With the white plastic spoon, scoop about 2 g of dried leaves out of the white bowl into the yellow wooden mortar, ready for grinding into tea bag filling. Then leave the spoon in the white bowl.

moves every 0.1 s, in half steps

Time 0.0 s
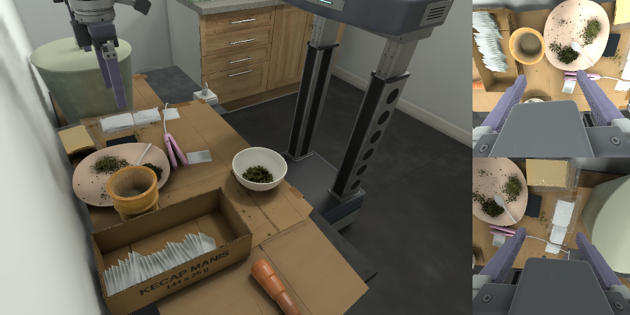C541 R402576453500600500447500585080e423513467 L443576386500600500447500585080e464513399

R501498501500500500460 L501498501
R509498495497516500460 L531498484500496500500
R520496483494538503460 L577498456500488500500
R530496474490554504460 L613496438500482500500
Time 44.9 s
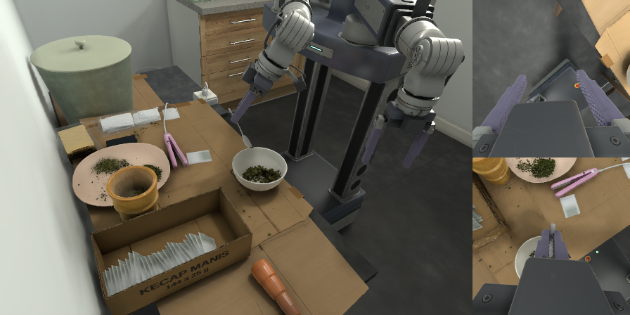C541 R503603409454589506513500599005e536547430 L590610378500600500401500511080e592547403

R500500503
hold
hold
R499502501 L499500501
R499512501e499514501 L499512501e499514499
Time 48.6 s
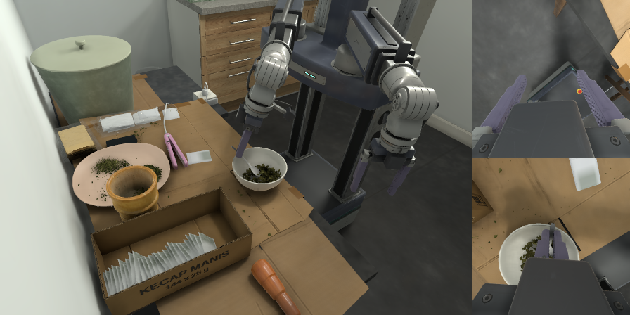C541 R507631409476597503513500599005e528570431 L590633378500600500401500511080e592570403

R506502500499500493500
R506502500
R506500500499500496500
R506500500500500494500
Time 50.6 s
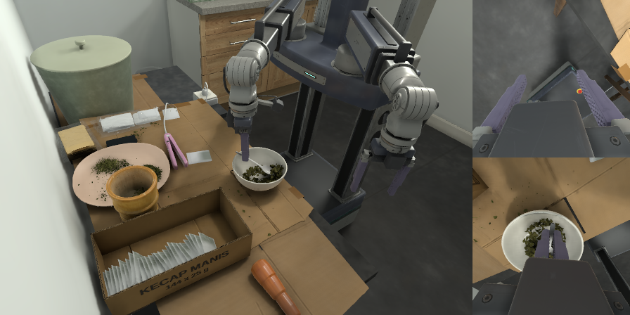C541 R512633407510600499513500599005e514570431 L590633378500600500401500511080e592570403

R500492500496500479500
R497486500496500470500
R492482500495500466500
R487476498495500466500
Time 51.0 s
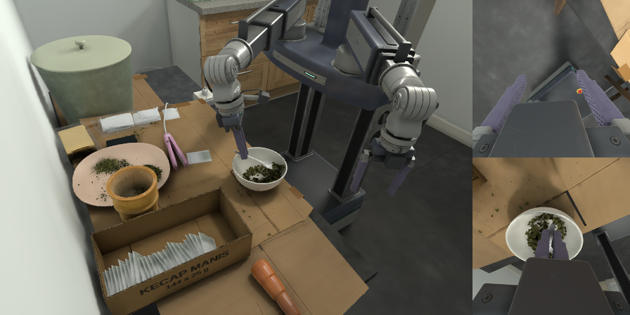C541 R512631406527596496513500599005e504570432 L590633378500600500401500511080e592570403

R486470500495500463500
R486466500496500465500
R490476501496500476500
hold
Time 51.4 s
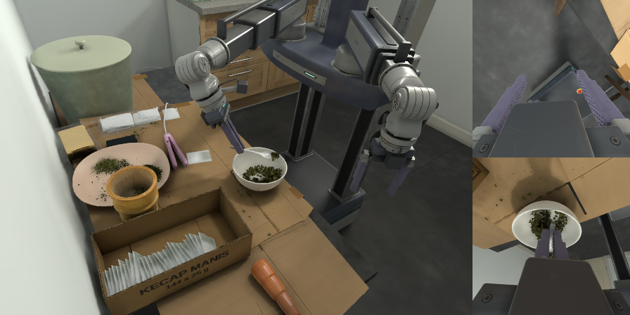C541 R509625406548587493513501599005e491570432 L590633378500600500401500511080e592570403

hold
hold
hold
R499496501 L499494501
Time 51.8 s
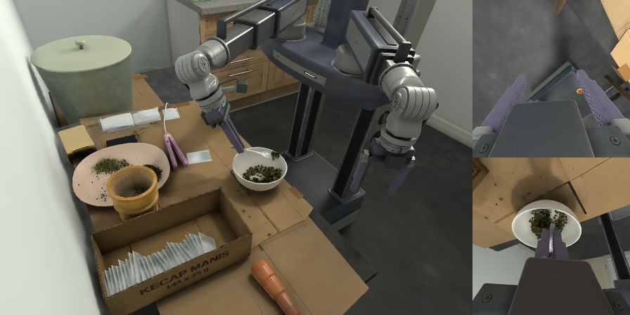C541 R509625406548587493513501599005e491570433 L590633378500600500401500511080e592570403

R499484501e500486500 L500484503e501486499
R499468501e500470500 L501468501e501470499
R499452501e497458500 L500450500e501458499
R500440503e494452500 L499438501e500452497
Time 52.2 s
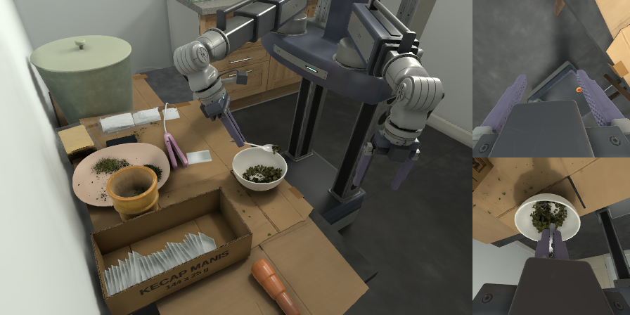C541 R509618406549587493513501599005e490565433 L590627378500600500401500511080e592565403

R500438503e494452500 L499436501e499452499
R499442501e497454500 L499438501e500454500
R499442501e499454499 L499438501e500454497
R500444500e500454500 L499440501e500454500
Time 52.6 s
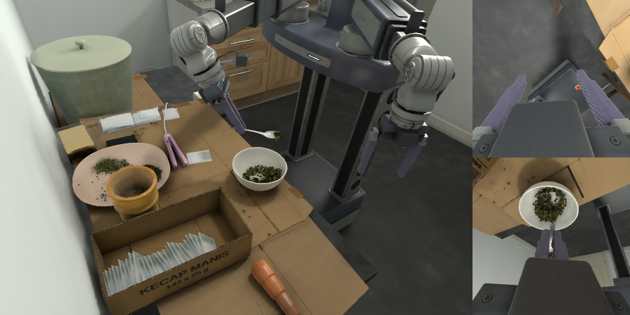C541 R509608406550586493513501599005e490555433 L590617378500600500401500511080e592555403

R500450500e504454499 L500444503e501454499
R499464501e507460499 L501458501e501460499
R500480503e506480500
L499494501
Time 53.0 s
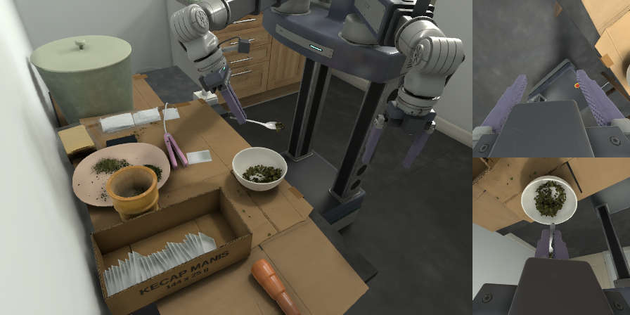C541 R509602406548587493513501599005e490547433 L590610378500600500401500511080e592547403

hold
L499498501
R499498501
hold
R492498500500502500500
R482498498500504500500
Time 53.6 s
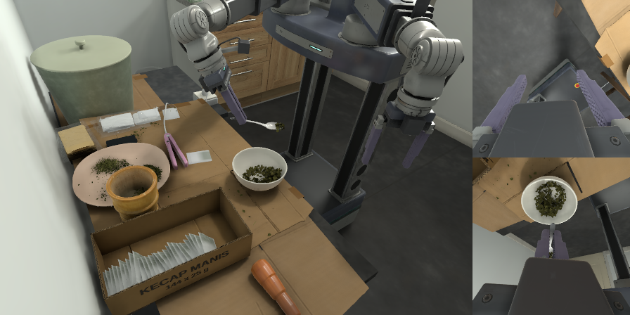C541 R509602406548587493513500599005e490547433 L590610378500600500401500511080e592547403

R462498492500510500500
R439500486501516501500
R417500480501522501500
R403500477500526503500
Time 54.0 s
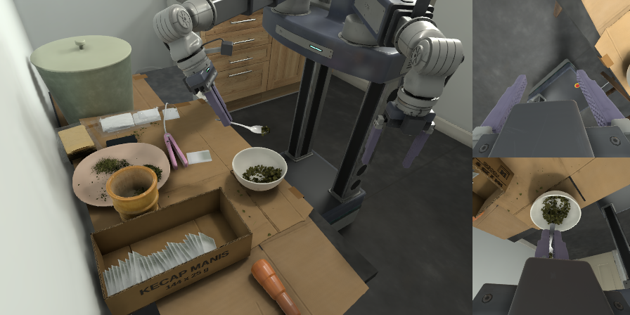C541 R497602403547588489524500597005e481547432 L590610378500600500401500511080e592547403

R397500477500528503500
R399500475500528503500
R400500474501528501500
R400500474500528503500
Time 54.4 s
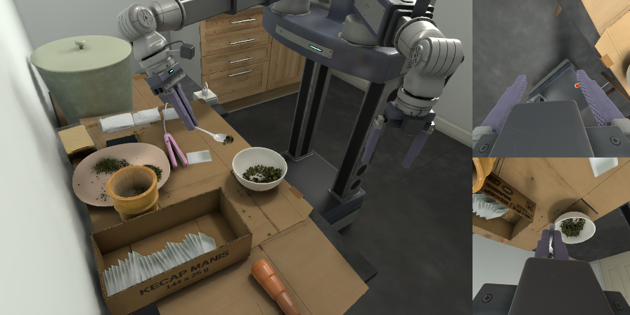C541 R477603398543588480542500591005e465547430 L590610378500600500401500511080e592547403

R400500474500528503500
R404500473500528503500
R403500471501528501500
R406500471501528501500
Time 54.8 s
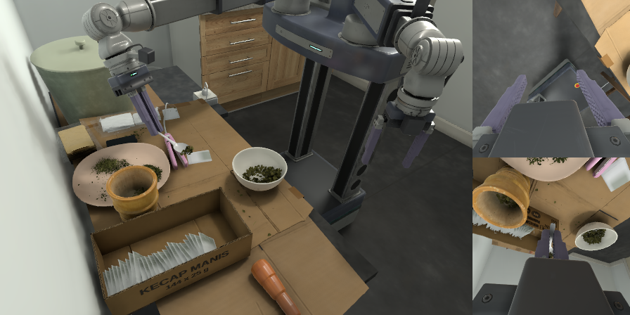C541 R459603392538589474557500582005e449547428 L590610378500600500401500511080e592547403

R406500471500528503500
R409500469500528503500
R423500474500524503500
R447500482501518501500
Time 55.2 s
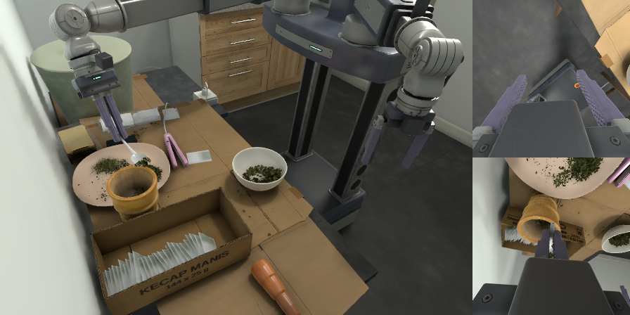C541 R440604386531589468572500569005e436547425 L590610378500600500401500511080e592547403

R473506490505506509500
R489516491512496519500
R499522490521490527500
R502524487525486534500
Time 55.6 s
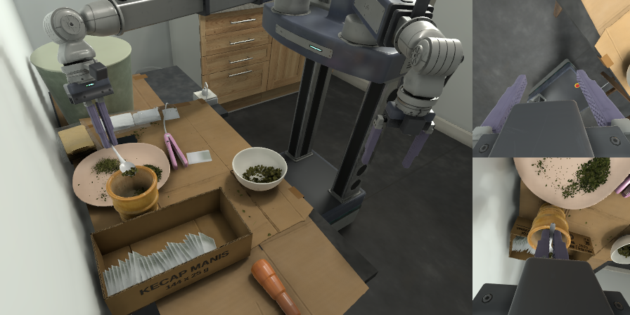C541 R434607383520595474574503568005e438547418 L590610378500600500401500511080e592547403

R503520486528484537500
R506512486528482540500
R506504486528482540500
R507494485526482542500
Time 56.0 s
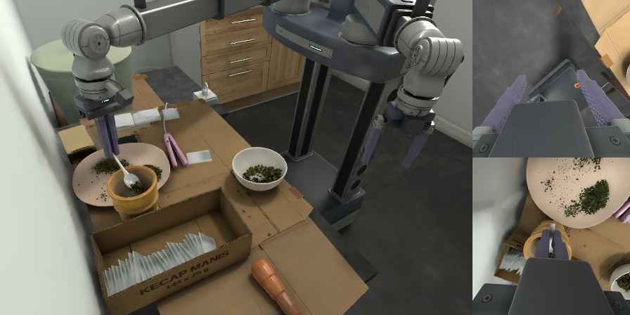C541 R435610380498600492565507576005e453547404 L590610378500600500401500511080e592547403

R507486485528484540500
R509476486530484540500
R510468485530486540500
R513460485528486540500
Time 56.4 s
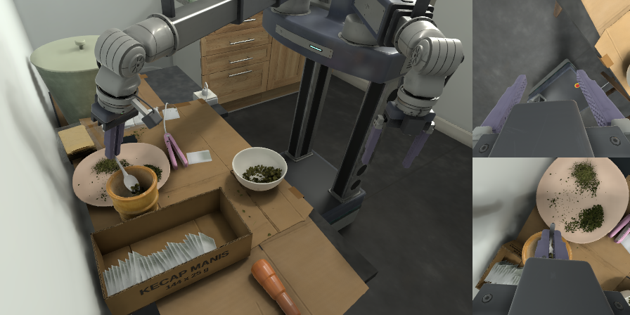C541 R437606376466593512551507585005e470547391 L590610378500600500401500511080e592547404

R516450485526486542500
R519442485527484543500
R520434483525484543500
R523426483523486544500
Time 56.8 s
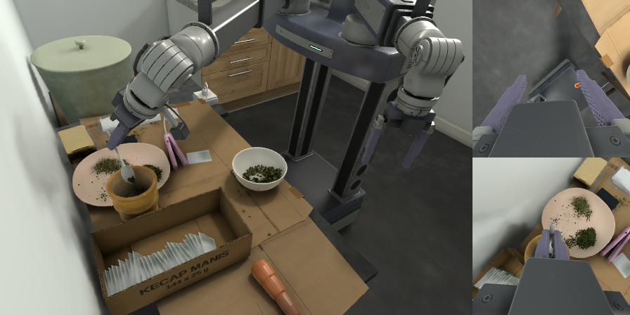C541 R440597373442579522541505591005e488547382 L590610378500600500401500511080e592547403

R527420485523486544500
R531414486522486546500
R533408488519484546500
R536402488519484546500
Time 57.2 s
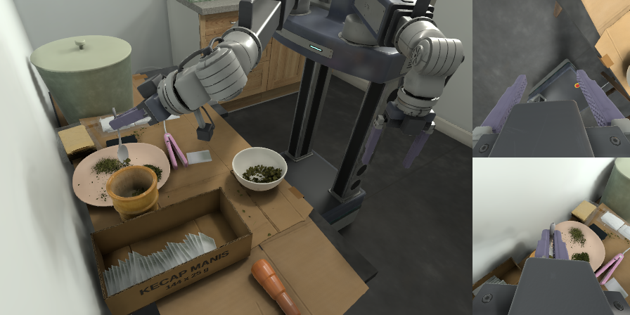C541 R447579369417550524529501596005e506547378 L590610378500600500401500511080e592547403

R526424492515490536500
R511460497
hold
hold
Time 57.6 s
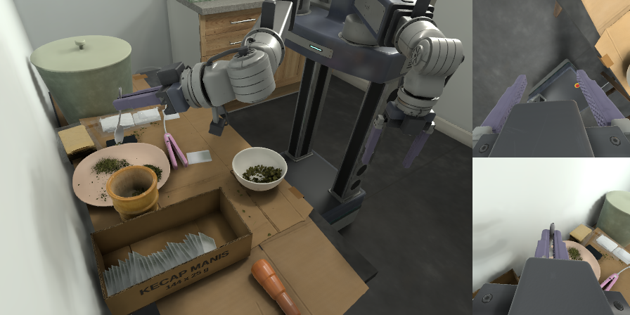C541 R451569368409534523525499597005e513547378 L590610378500600500401500511080e592547404

R499498501500498500500
hold
hold
hold
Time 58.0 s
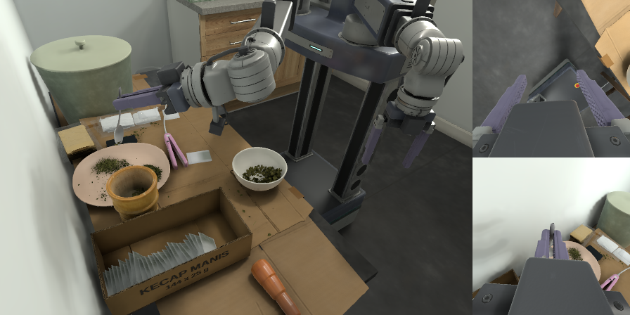C541 R451569368409534523524499597005e513547378 L590610378500600500401500511080e592547404

hold
hold
hold
R520514515500494492500
R545532526500486483500
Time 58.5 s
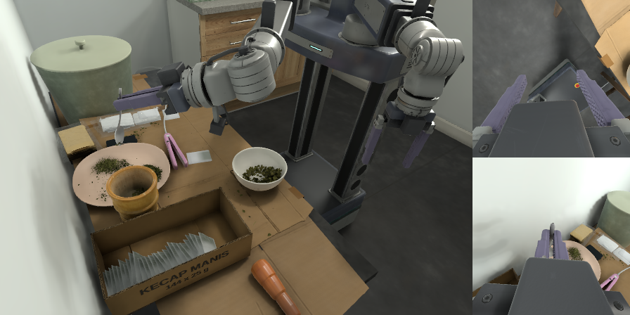C541 R452570368409536522523499597005e514547380 L590610378500600500401500511080e592547404

R573554541502476470500
R591570548502470462500
R602576551502468456500
R605574549502466456500
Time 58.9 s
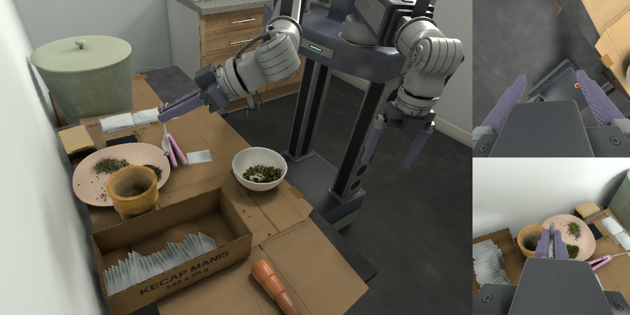C541 R467581376416553507505495600005e525547399 L590610378500600500401500511080e592547404

R604572547502466456500
R604568544502466456500
R607562542502466456500
R604554539502468459500
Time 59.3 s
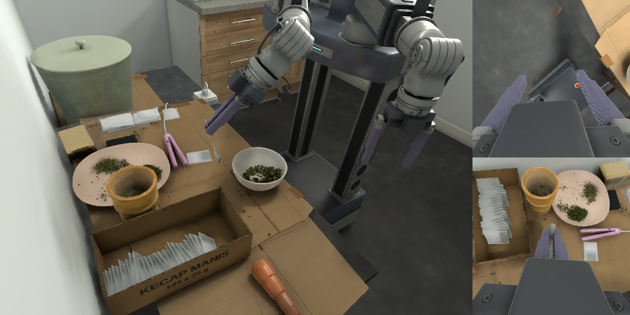C541 R491597386439578489476496597005e533547418 L590610378500600500401500511080e592547403

R588542534502474465500
R563528525502482473500
R532514513502490484500
R510504504500496494500
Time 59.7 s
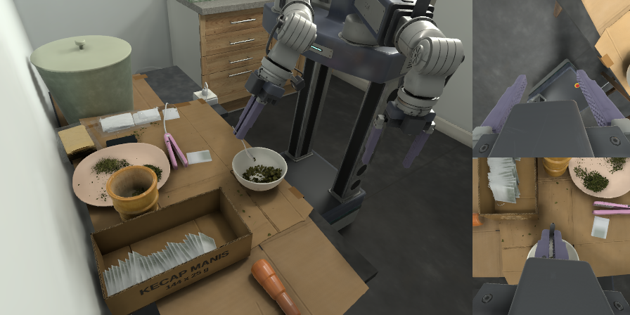C541 R506603391457589482462500593005e536547427 L590610378500600500401500511080e592547403

hold
hold
hold
R499506501e500510500 L499508501e499510499
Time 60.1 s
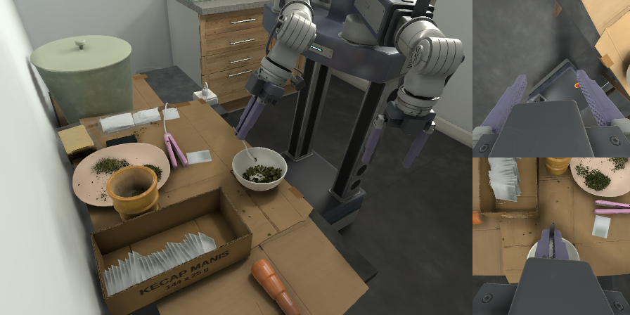C541 R506603391458589482462500592005e536547427 L590610378500600500401500511080e592547403

R499522501e500524500 L499522501e499524499
R499540501e497538500 L499540501e499538499
R499552501e494546497 L499552501e500546500
R499558501e493548498 L499558501e501548499
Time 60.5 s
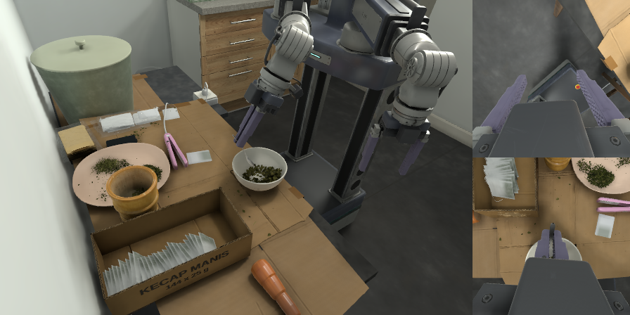C541 R506610391458589482462500592005e535554427 L590617378500600500401500511080e592554403

R499558501e494546497 L499558501e501546499
R499556501e496546499 L499558501e501546499
R499554501e499546501 L499558501e500546500
R499550501e501546501 L499554501e500546500
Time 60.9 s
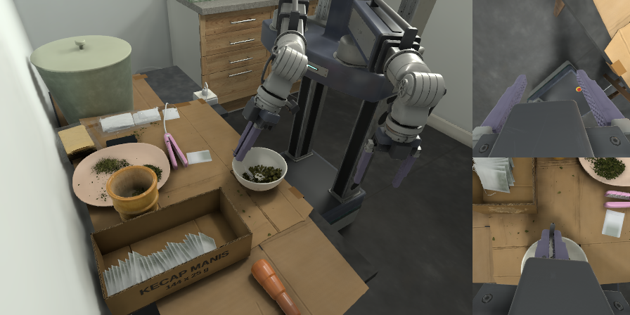C541 R506619391459590483462500592005e535564427 L590626378500600500401500511080e592564403

R499540501e507546504 L499544501e500546500
R500522503e507528504 L499526501e500528500
hold
hold
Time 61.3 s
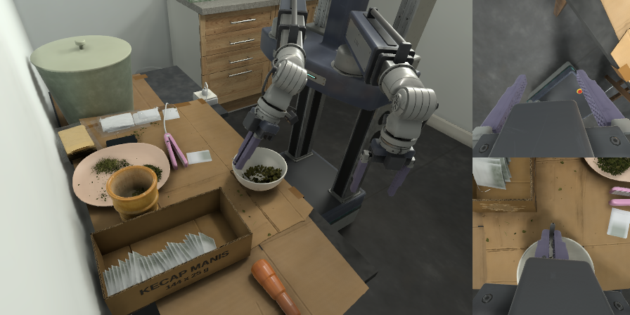C541 R506626391458589482462500592005e536571427 L590633378500600500401500511080e592571403

hold
hold
R499502501501500496500
R499506501503500492500
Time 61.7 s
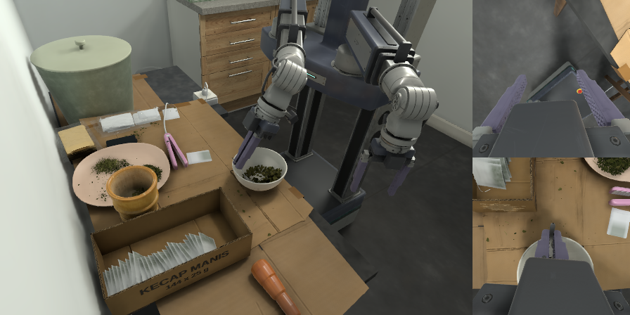C541 R506626391458589482462500592005e535570427 L590633378500600500401500511080e592570403

R501508501504500490500
R501508501504500490500
R503508503504500490500
R500506503504500490500
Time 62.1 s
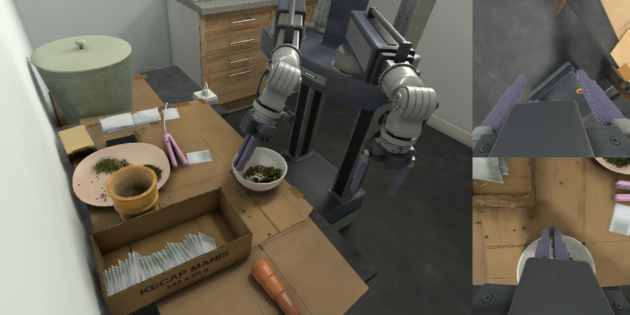C541 R506628391465592485462500592005e532570425 L590633378500600500401500511080e592570403

R503506503503500492500
R503504503503500492500
R504504504502500493500
R503502503502500493500
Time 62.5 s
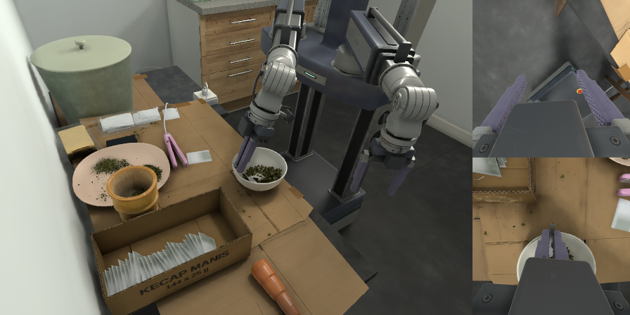C541 R507630392470595487462500592005e530570424 L590633378500600500401500511080e592570403

R504502504502500493500
R504502504503500494500
R504502504503500494500
R506502503503500494500
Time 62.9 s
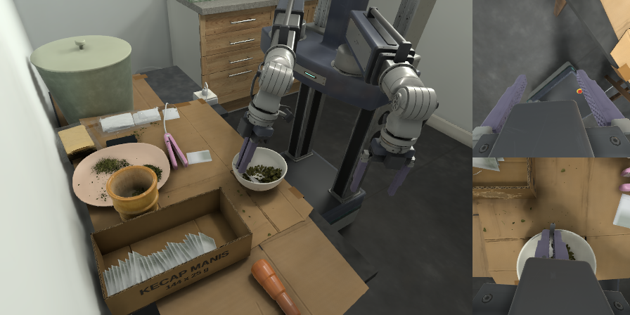C541 R508631392474596489462500592005e529570424 L590633378500600500401500511080e592570403

R506502503503500494500
R506502503503500494500
R504500504500500494500
R506500506500500494500
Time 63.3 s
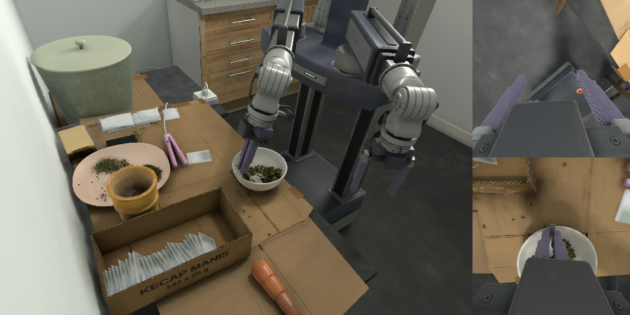C541 R509631392477597491462500592005e528570423 L590633378500600500401500511080e592570403

R506500506501500496500
R504500504503500494500
R506502503503500494500
R504500504503500494500
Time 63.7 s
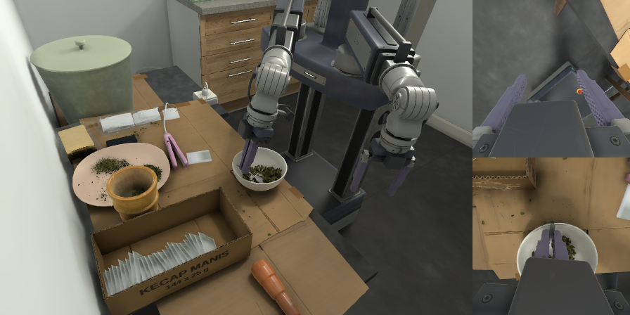C541 R510632393481598492462500592005e527570423 L590633378500600500401500511080e592570403

R504500504502500493500
R504500504502500493500
R504502504503500492500
R501502504504500490500
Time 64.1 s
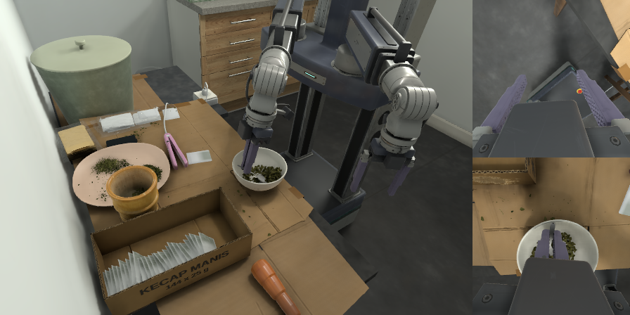C541 R512632394486599494462500592005e526570423 L590633378500600500401500511080e592570403

R500502503504500487500
R500500503503500489500
R503500503504500490500
R503500506504500490500
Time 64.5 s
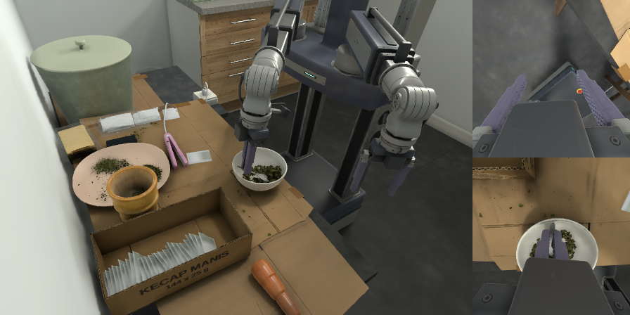C541 R512633394493600497462501592005e522570421 L590633378500600500401500511080e592570403

R501500504504500490500
R501498504504500490500
R503498503503500489500
R503498506503500489500
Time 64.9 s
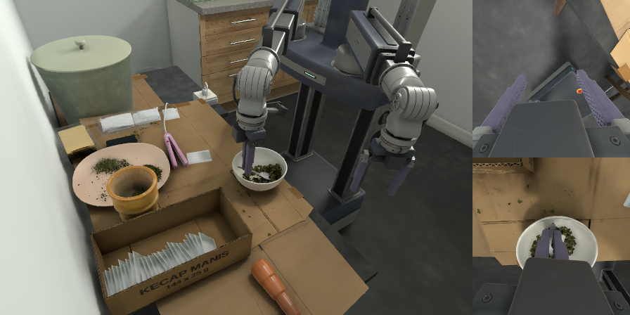C541 R512633395499600499462500592005e519570419 L590633378500600500401500511080e592570403

R503498506504500490500
R503496506504500490500
R504496504506500489500
R501496504504500487500
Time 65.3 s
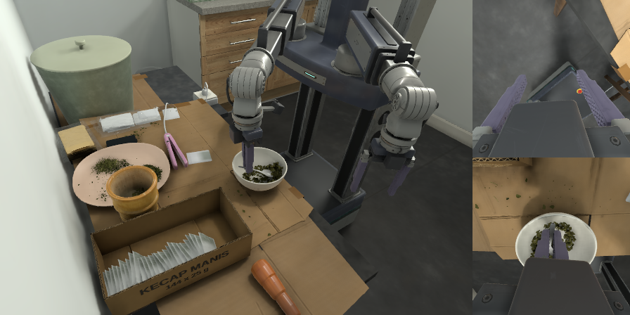C541 R513633396507600502462500592005e515570418 L590633378500600500401500511080e592570403

R499492504509500480500
R494486503510500473500
R492482500513500468500
R489476500512500466500
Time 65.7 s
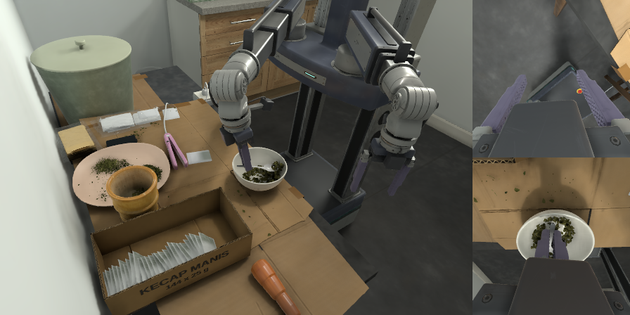C541 R513631396525596510462500593005e505570414 L590633378500600500401500511080e592570403

R487470501513498465500
R487468501513498468500
R490476498510500479500
hold
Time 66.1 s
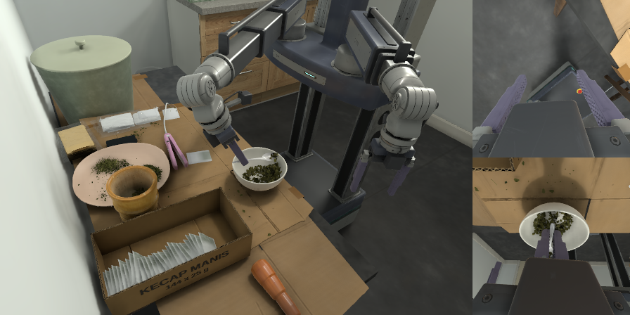C541 R510626396543588518461500592005e493570407 L589633378500600500401500511080e592570403

R500496503
hold
hold
R499494501 L500494503
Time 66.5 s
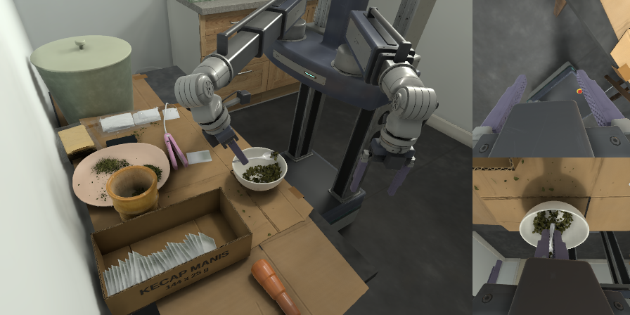C541 R510625396545588519462500592005e492570407 L589633378500600500401500511080e592570403

R499484501e499486501 L500484503e501486499
R499468501e499470501 L501468501e501470499
R499452501e497460500 L500450500e500460497
R499438501e493452498 L499438501e500452497
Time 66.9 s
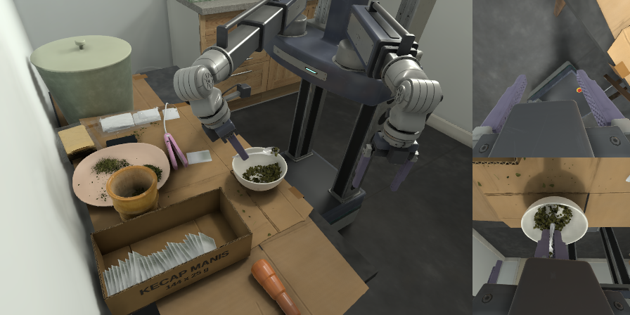C541 R510620395545587519462500592005e492565407 L590628378500600500401500511080e592565403

R499438501e493452498 L499436501e499452499
R500442503e497454500 L499438501e500454500
R500442503e499454501 L499438501e500454500
R500444503e499454501 L500440503e500454500
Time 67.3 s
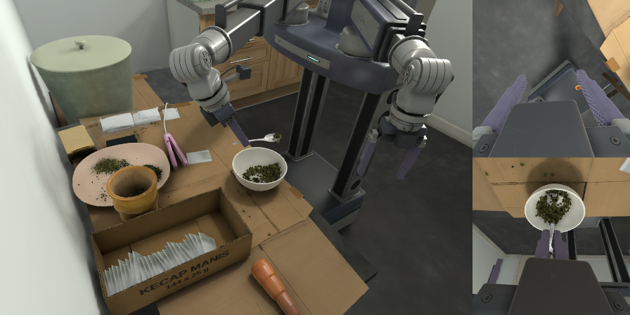C541 R510609396546587519462500592005e491555407 L590618378500600500401500511080e592555403

R499450501e501454501 L500446503e500454500
R499462501e507460504 L499458501e501460499
Re506480503 L499476501
hold
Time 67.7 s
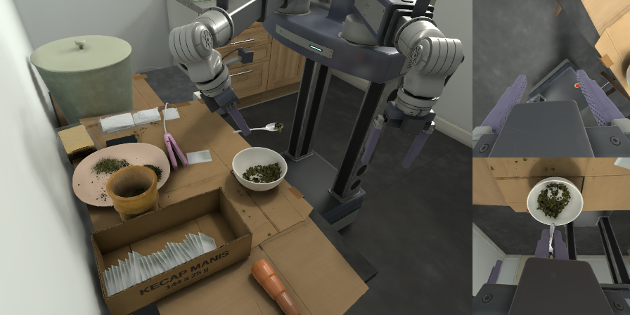C541 R510602396545588519462500592005e492547407 L590610378500600500401500511080e592547403

hold
hold
hold
R489496500500504500500
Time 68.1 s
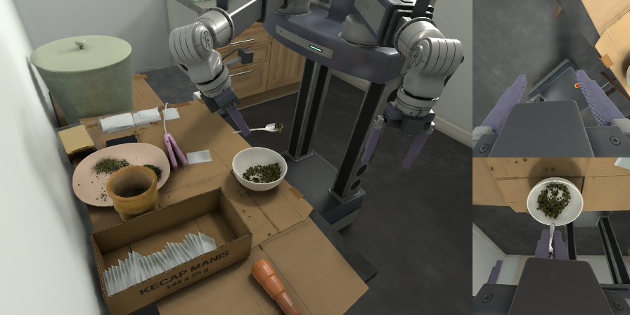C541 R510603396545588519462500592005e492548407 L590610378500600500401500511080e592548403

R475496500500510500500
R451498498500520500500
R431500494499528501500
R411500491499534501500
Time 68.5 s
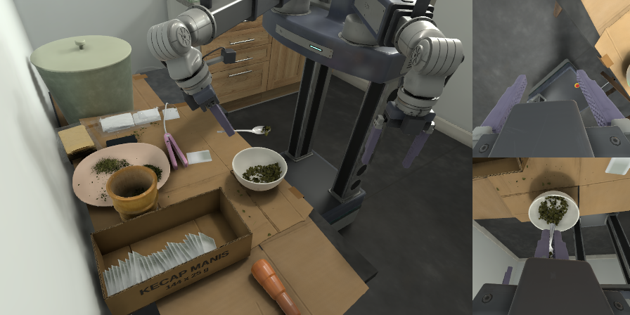C541 R499602394546588511477500597005e483547409 L590610378500600500401500511080e592547403

R401500492499540501500
R398500492501542501500
R401500492500542503500
R405500491500542503500
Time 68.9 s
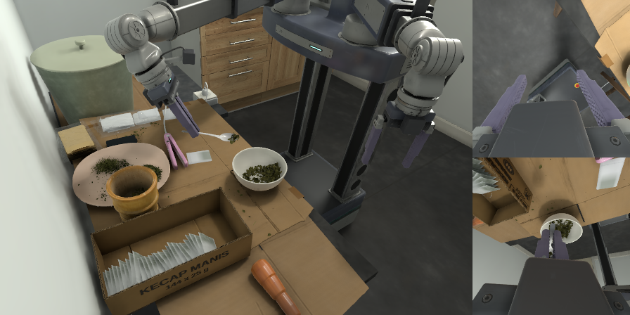C541 R479603392547588498506500600005e465547414 L590610378500600500401500511080e592547403

R407500493499542501500
R411500491499542501500
R414500491500542503500
R415500490501542501500
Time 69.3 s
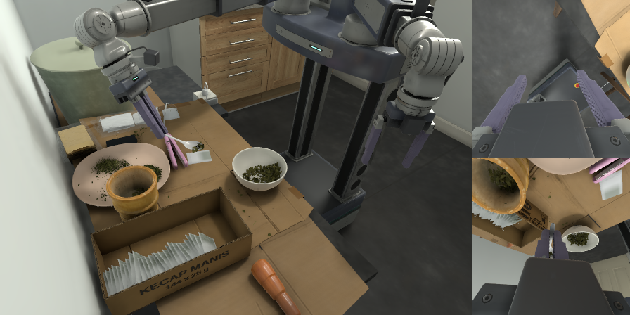C541 R462603390544589485532500595005e450547419 L590610378500600500401500511080e592547403

R420500489501542501500
R421500487500542503500
R422500486500542503500
R424500484500544503500
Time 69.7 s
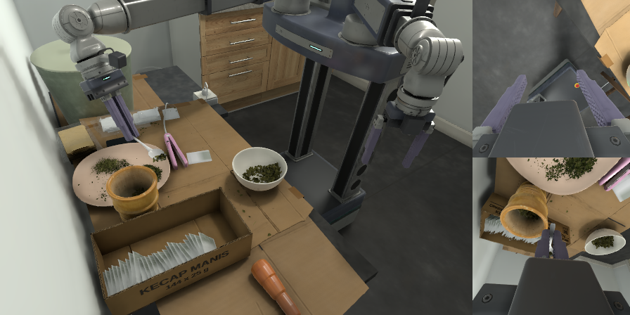C541 R446603387537589474559499581005e440547423 L589610378500600500401500511080e592547403

R431500483499542501500
R449498488499530501500
R468500492500518503500
R485512493508506511500
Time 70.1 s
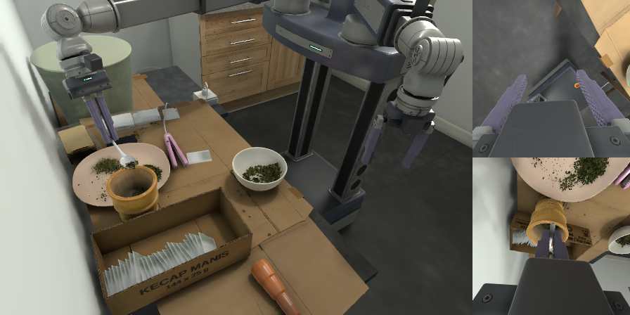C541 R434604384528590467576500565005e434547424 L589610378500600500401500511080e592547403

R495522491517494523500
R502526487522488532500
R502522487525486534500
R504516487528484537500
